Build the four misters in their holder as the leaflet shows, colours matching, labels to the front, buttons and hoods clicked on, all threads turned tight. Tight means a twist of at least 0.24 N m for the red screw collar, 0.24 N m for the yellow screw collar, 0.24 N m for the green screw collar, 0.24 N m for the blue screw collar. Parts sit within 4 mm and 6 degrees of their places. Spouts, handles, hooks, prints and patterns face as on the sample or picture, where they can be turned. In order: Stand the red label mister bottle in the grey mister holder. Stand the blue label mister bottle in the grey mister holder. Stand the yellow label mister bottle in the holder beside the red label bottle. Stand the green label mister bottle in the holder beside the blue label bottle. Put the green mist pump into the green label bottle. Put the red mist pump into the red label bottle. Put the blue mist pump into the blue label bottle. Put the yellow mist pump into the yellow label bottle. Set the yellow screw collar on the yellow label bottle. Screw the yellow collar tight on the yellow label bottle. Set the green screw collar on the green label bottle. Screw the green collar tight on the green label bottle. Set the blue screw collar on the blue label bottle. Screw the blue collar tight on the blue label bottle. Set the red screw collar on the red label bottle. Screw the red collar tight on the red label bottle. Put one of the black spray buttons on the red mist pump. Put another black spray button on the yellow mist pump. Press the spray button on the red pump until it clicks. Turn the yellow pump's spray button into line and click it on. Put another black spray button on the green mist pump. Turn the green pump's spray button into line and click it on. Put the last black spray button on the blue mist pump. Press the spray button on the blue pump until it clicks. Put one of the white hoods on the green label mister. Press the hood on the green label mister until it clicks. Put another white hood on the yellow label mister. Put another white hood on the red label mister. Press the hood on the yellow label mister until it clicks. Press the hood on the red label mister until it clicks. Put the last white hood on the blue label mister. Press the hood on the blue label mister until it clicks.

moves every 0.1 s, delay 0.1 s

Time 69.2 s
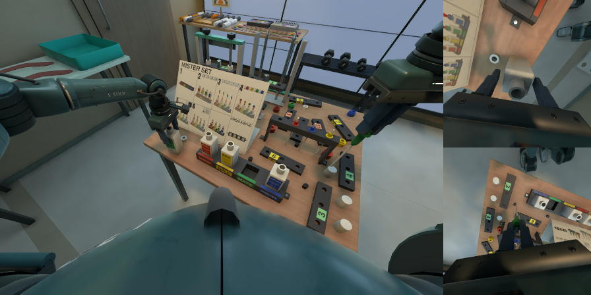C550 R579559306499600500400499500012e633521256 L452618358500600500468500405070e407541302 E500550

L500500500500500500478
hold
hold
hold
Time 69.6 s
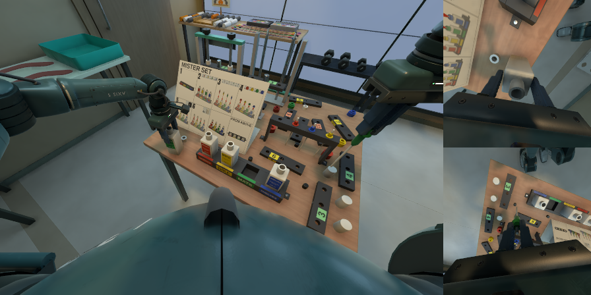C550 R579559306499600500400499500012e633521256 L452618358500600500468500405052e407541302 E500550

hold
hold
L500500500500500500496
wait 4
L500493500
L500484500
L500470500
